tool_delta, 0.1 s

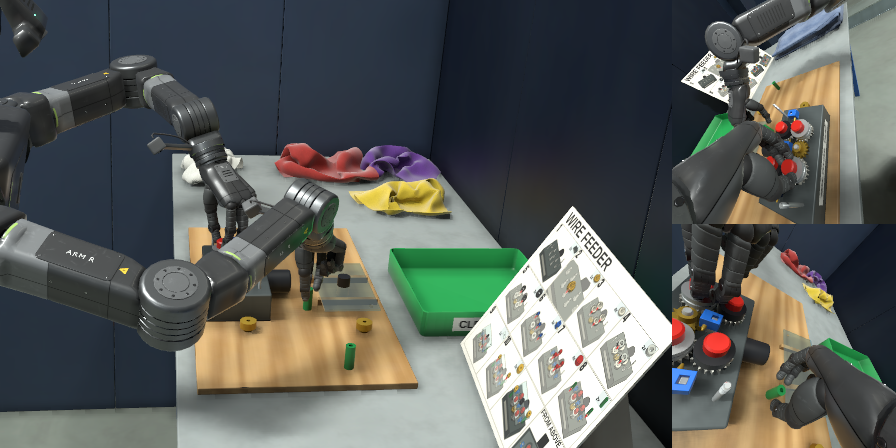R 8 709 1443, 0 100 0, 22 0 97, 28, tips 15 25 124, 24 69 125, 6 69 125, -10 40 66, -22 40 59. L -152 659 1513, 0 100 0, -73 0 68, 16, tips 15 -30 124, 24 -61 126, 6 -61 126, -10 -42 56, -22 -42 51. Base. Camera 762, 3 38 93, 100 -8 0

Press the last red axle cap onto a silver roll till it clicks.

R500500504500500500499t500500500i500500500m500499500r500500500l500500500 L500500500500500500485t502483494i498510497m500509496r500501500l500500500 B500500500
